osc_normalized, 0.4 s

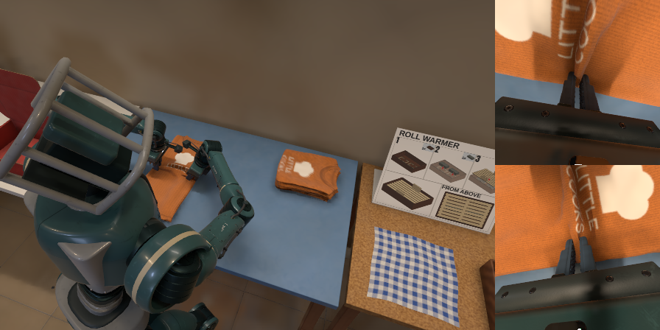R 434 190 820, -18 44 -88, 92 38 0, 10. L 380 329 818, -5 16 -99, -93 -38 -2, 9. Base. Camera -97 -515 1808, 54 42 -73, 65 -76 4

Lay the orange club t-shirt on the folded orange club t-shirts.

[0.001, 0.004, 0.013, 0.007, -0.003, 0.001, 0.92, 0.000, 0.005, 0.020, 0.000, 0.000, 0.000, 0.86, 0.000, 0.000, 0.000]
